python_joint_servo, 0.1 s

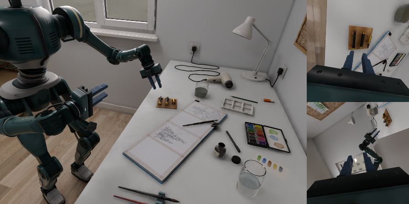R joints 34 11 -14 81 -72 76 34, 517 -18 1017, 0 100 8, -23 8 -97, 32. L joints 19 43 -8 105 -146 93 124, 496 395 859, 39 13 -91, 86 32 41, 25. Torso joints 378. Base. Camera 1007 -449 1368, -45 72 -53, 83 55 3
right.servo_j([0.588, 0.191, -0.248, 1.410, -1.265, 1.329, 0.593])
right.gripper.move(0.032)
left.servo_j([0.326, 0.746, -0.140, 1.828, -2.545, 1.626, 2.168])
left.gripper.move(0.025)
torso.move(0.378)
base.move(0.000, 0.000, 0.000)

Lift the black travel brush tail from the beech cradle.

right.servo_j([0.597, 0.173, -0.289, 1.376, -1.257, 1.298, 0.833])
left.servo_j([0.359, 0.748, -0.219, 1.758, -2.570, 1.627, 2.287])
torso.move(0.377)
